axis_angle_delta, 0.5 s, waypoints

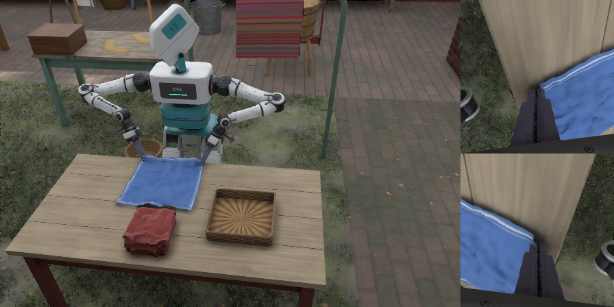R 372 -164 803, 34 43 -84, -93 -1 -38, 2. L 370 162 803, 34 -43 -83, 93 1 38, 2. Base. Camera 1974 600 2106, -79 -14 -60, -15 99 -3

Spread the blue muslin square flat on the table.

right position: -0.2 -0.1 -0.1; rotation: -0.35 0.88 -0.30 1.3; gripper: 0.0
left position: -0.2 0.2 -0.2; rotation: 0.26 0.97 0.04 1.2; gripper: 0.0
base: 0.0 0.0 0.0
